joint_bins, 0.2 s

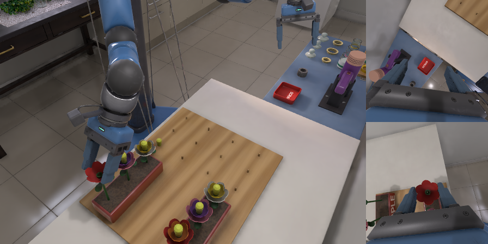R joints 42 22 90 -25 -89 -136, 437 -660 187, -1 -56 -83, -100 1 0, 54. L joints -17 33 91 0 -106 131, 632 42 253, 29 -10 -95, -89 -40 -23, 94. Torso joints 742. Base. Camera 807 -846 711, -41 58 -71, 81 58 0

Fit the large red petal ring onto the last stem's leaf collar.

128 127 125 128 132 130 139 128 128 128 128 128 128 255 128 128 128 128
